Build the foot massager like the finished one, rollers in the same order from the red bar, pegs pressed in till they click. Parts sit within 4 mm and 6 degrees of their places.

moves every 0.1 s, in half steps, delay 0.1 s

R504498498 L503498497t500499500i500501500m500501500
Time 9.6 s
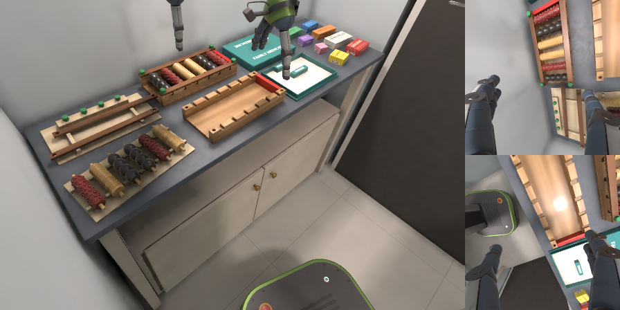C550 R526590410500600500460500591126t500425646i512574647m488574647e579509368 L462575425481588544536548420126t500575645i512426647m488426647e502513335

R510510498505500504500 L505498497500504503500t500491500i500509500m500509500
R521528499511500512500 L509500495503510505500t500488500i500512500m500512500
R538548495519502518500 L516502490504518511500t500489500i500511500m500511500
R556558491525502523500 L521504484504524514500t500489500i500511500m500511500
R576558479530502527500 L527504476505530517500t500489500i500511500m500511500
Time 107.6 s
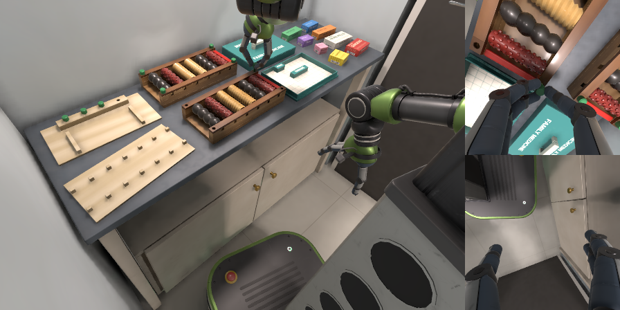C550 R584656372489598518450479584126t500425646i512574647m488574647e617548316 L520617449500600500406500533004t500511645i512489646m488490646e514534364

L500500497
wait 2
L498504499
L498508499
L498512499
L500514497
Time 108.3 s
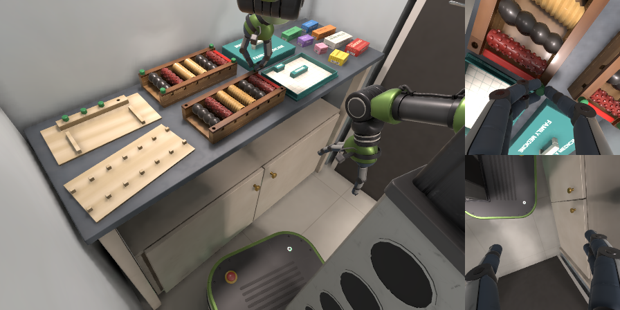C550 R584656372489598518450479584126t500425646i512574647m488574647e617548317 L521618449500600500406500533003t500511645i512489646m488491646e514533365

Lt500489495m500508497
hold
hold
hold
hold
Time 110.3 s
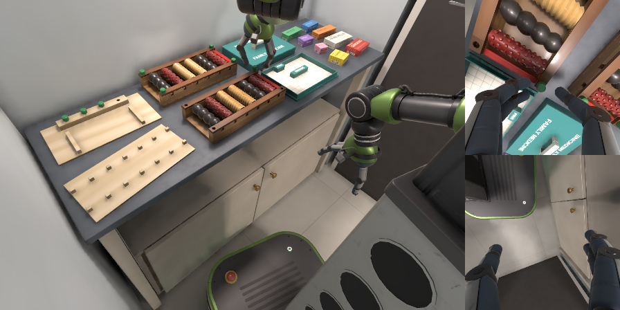C550 R584656372489598518450479584126t500425646i512574647m488574647e617548316 L521616449500600500406500533040t500529645i512473647m488472647e514534364

L523484488
L530494486
L530498486
L526506488
L519512490
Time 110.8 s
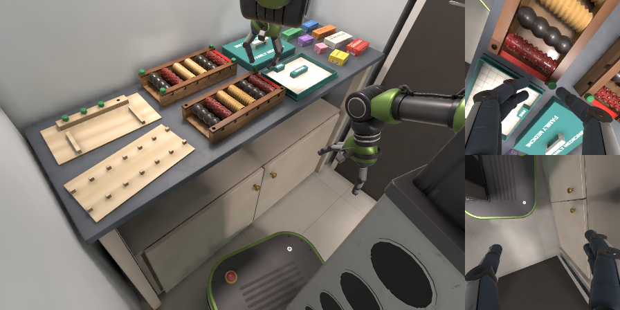C550 R584656372489598518450479584126t500425646i512574647m488574647e617548316 L526614447500600500406500533042t500530645i512471646m488471647e516535362

L511518493
L505522494
L501524496
L500526494
L500526494
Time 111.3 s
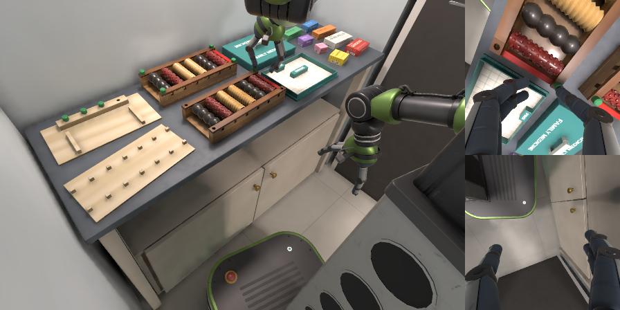C550 R584656372489598518450479584126t500425646i512574647m488574647e617548317 L528617446499600500406499533042t500530645i512471646m488471647e518534363

hold
hold
Lt500501502
hold
hold
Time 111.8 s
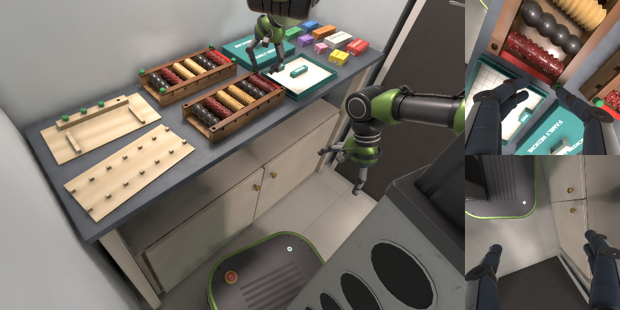C550 R584656372489598518450479584126t500425646i512574647m488574647e617548317 L528618446498600501406498533041t500530645i512471646m488471647e518533364

hold
L491498492t500494501i500507500m500508500
L478482489t500497500i500502500m500502500
L443476478498498496500t500495499i500503499m500503499
L409472468500494497500t500490497i500507498m500507498
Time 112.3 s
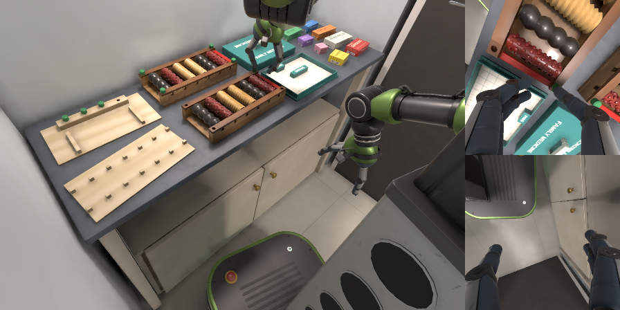C550 R584657372489598518450479584126t500425646i512574647m488574647e617548317 L526617445499600500406499533035t500526646i512474646m488475647e517535362

L380480456500492497500t500487496i500511497m500511497
L365488452501490498500t500499501i500501501m500501501
L360496452500490500500t500500503i500501502m500501502
L360498452500492500500t500502503i500501502m500501502
L360500452500492500500t500497499i500503499m500503499
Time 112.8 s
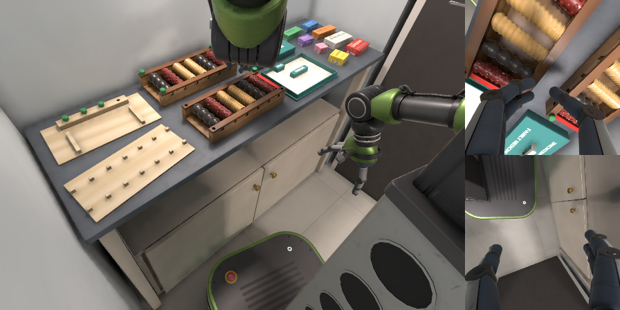C550 R584656372489598518450479584126t500425646i512574647m488574647e617548316 L502614437500600500404500528022t500519645i512480646m488480647e505545349

L358500451500492500500t500499500i500502500m500502500
L358500451499490502500
L358498451499490502500
L360498452500492503500
L358500451500492503500
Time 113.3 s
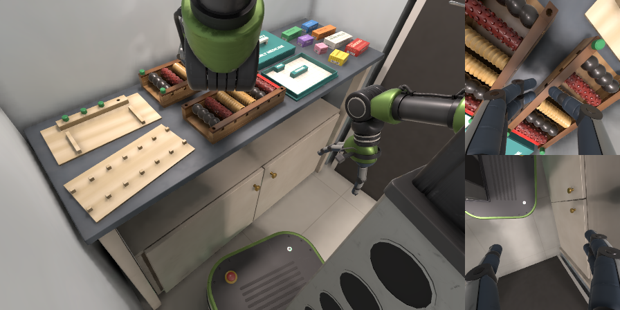C550 R584656372489598518450479584126t500425646i512574647m488574647e617548316 L473614428501600500402501522019t500518646i512482646m488482647e496551339

L360500452502492501500
L360500452500490500500
L360498452500492500500
L360498452500492503500
L361498450500492503500
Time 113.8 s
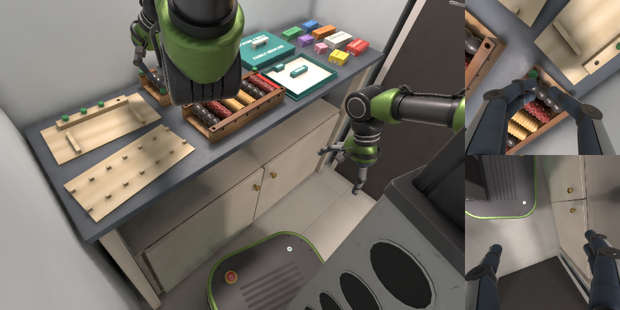C550 R584656372489598518450479584126t500425646i512574647m488574647e617548317 L445614419501600500401501516019t500518646i512482646m488482647e488552334

L361498450500490503500
L360498452500490500500
L364500453500492500500
L380510459500492500500
L405520467
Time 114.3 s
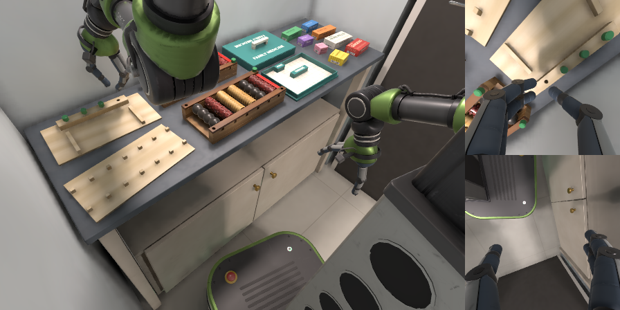C550 R584656372489598518450479584126t500425646i512574647m488574647e617548316 L417614409501600500401501510019t500518646i512482646m488482647e480551334

L440532478500496503500
L469536487
L490530494
hold
hold
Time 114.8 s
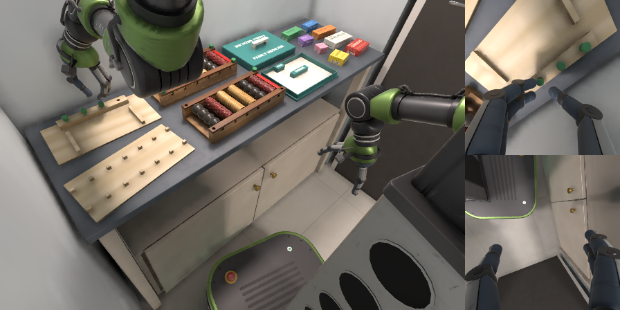C550 R584656372489598518450479584126t500425646i512574647m488574647e617548316 L406620406500600500400500508019t500518646i512482646m488482647e474549336

hold
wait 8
L503498500
hold
hold
hold
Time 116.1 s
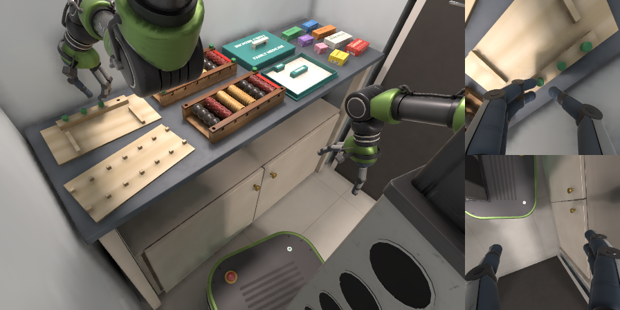C550 R584656372489598518450479584126t500425646i512574647m488574647e617548316 L406621406500600500400500508019t500518646i512482646m488482647e474549336

L503510497
L504520495
L505528494
L505526497
L504524498
L501522498
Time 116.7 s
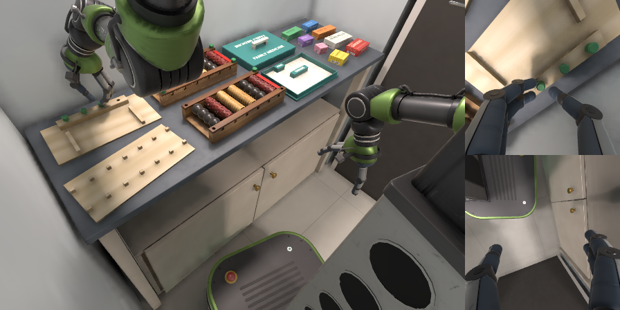C550 R584656372489598518450479584126t500425646i512574647m488574647e617548316 L407624406500600500400500508019t500518646i512482646m488482647e474549336

hold
hold
hold
Lt500495500i500504500m500504500
Li500505500m500505500
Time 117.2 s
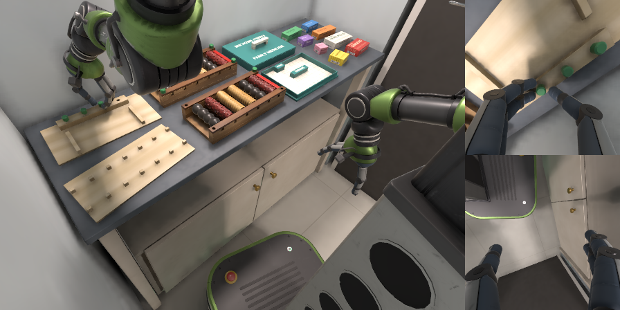C550 R584656372489598518450479584126t500425646i512574647m488574647e617548316 L407627406500600500400500508019t500518646i512482646m488482647e473548337

Lt500494500i500505500m500505500
Lt500494500i500505500m500505500
Lt500494500i500505500m500505500
Lt500500499i500505500m500501500
Lt500495498i500503499m500505498
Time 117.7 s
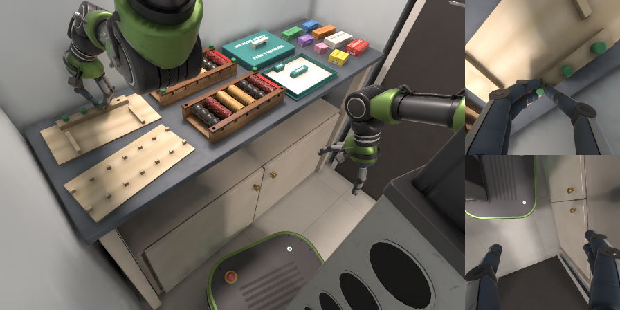C550 R584656372489598518450479584126t500425646i512574647m488574647e617548316 L407627406500600500400500508007t500512646i512488647m488487647e473548337

Lt500489495i500506497m500508496
Lt500485493i500508495m500511495
Li500509496
hold
Lt500488495i500510496
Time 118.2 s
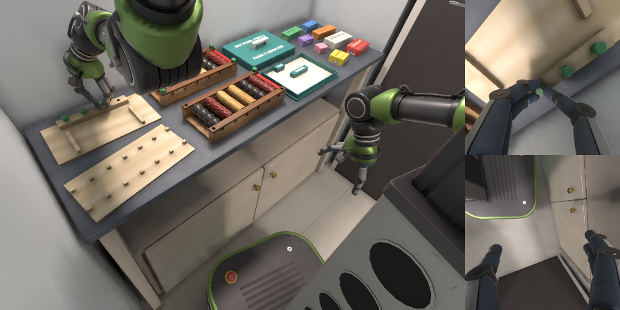C550 R584656372489598518450479584126t500425646i512574647m488574647e617548316 L407627406500600500400500508004t500509645i512489646m488489646e473548337

hold
hold
L501482498
L501464498
L501440498
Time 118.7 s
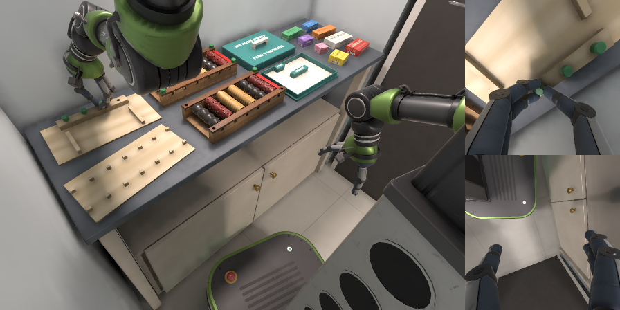C550 R584656372489598518450479584126t500425646i512574647m488574647e617548316 L407627406500600500400500508004t500509645i512489646m488489646e473549337

L506424500
L531414503
L563416509
L601438514
L628466519
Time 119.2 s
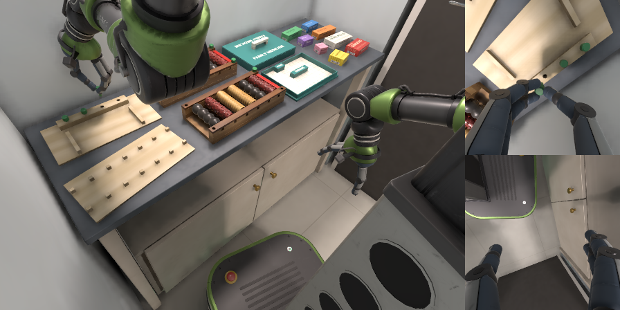C550 R584656372489598518450479584126t500425646i512574647m488574647e617548316 L411613406500600500400500508004t500509645i512489646m488489646e477550334

L644486522
L648496523
L648498523
L648498523
L648500523
